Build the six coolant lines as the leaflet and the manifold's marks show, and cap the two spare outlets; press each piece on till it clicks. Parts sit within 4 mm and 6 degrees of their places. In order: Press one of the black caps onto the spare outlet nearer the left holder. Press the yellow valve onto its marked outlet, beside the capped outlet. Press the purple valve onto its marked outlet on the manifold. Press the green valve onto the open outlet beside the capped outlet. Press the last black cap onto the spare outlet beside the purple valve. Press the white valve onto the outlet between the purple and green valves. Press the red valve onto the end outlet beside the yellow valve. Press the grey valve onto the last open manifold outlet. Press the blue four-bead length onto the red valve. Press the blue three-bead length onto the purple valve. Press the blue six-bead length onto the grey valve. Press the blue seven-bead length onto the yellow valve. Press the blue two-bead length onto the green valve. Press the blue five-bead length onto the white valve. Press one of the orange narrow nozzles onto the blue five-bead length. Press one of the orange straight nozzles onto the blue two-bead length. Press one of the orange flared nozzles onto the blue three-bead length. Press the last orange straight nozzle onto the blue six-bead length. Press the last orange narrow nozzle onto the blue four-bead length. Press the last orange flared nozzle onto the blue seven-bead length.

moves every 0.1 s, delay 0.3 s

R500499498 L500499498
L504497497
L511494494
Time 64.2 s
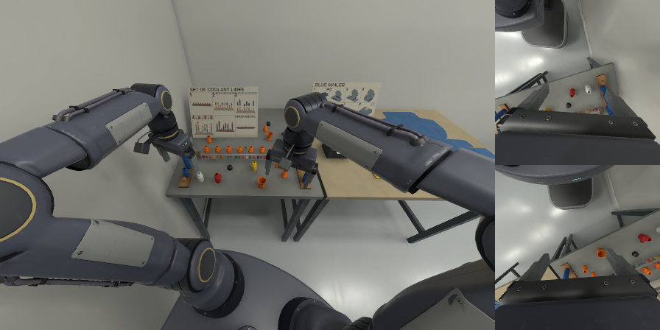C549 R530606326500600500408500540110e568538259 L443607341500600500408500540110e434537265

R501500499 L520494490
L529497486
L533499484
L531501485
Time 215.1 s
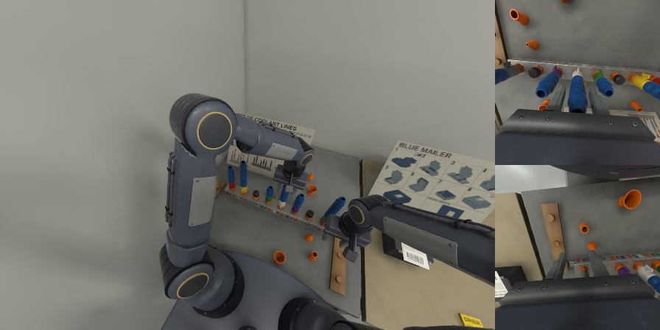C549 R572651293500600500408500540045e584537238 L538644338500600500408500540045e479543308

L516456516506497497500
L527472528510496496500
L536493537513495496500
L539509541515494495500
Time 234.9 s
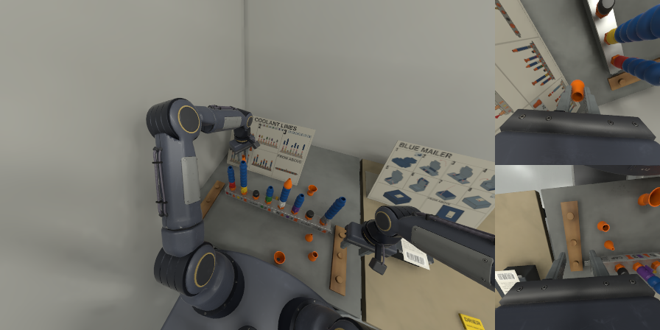C549 R586651287500600500408500540045e585537231 L495646387500600500420500441022e457554327

L525482461
L527490458
L527496458
L528499457
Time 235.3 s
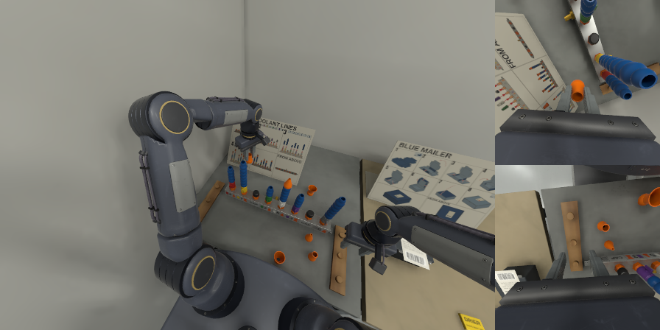C549 R586651287500600500408500540045e585537231 L504634373500600500420500441022e457546317

L527500458
L524501462
L521502467
L515504475
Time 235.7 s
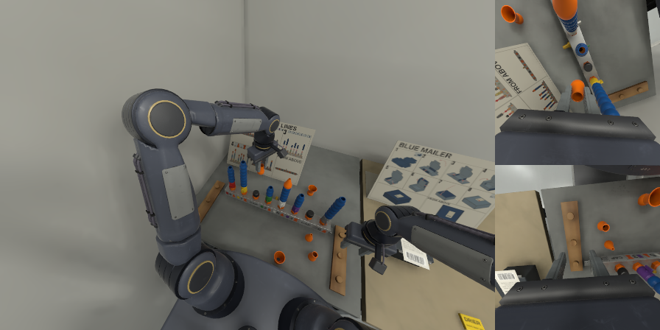C549 R586651287500600500408500540045e585537231 L516634355500600500420500441022e460542312

L510505483
L504503492
hold
hold
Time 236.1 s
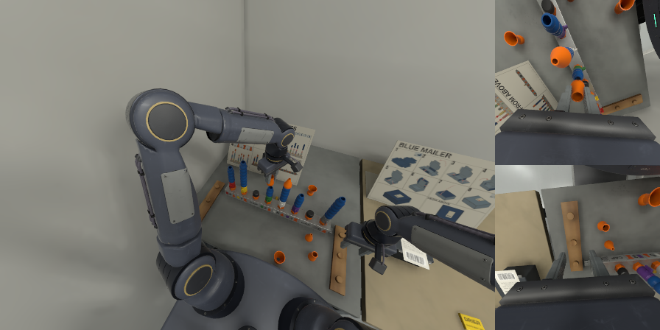C549 R586651287500600500408500540045e585537231 L523635345500600500419500441022e462541310

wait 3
L499506500
L499513500
L499516500
L499514499
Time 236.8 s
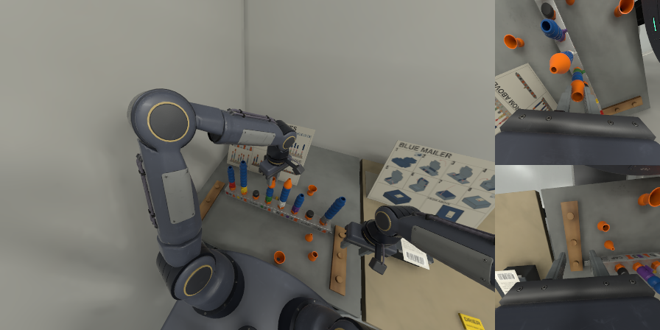C549 R586651287500600500408500540045e585537231 L523636344500600500419500441022e463542310

L500512499
L500511499e502504507
L500513499
L499514499
